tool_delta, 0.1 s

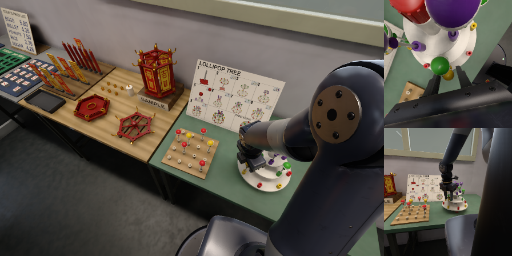R 222 634 307, 20 98 7, 34 -1 -94, 41. Base. Camera 757, 0 80 61, 100 0 0

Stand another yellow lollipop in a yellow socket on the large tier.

R504500480500500499500 B500500500
